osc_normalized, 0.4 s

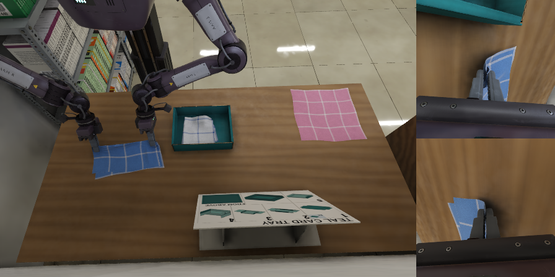R 394 -128 27, 49 9 -86, -85 -17 -50, 2. L 348 105 43, 48 10 -87, 85 16 49, 7. Base. Camera 742 401 871, -46 -7 -88, -11 99 -2

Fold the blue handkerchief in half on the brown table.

[-0.003, -0.003, -0.009, 0.000, 0.009, 0.072, 0.92, -0.064, -0.016, -0.079, -0.002, 0.002, 0.072, 0.88, 0.000, 0.000, 0.000]
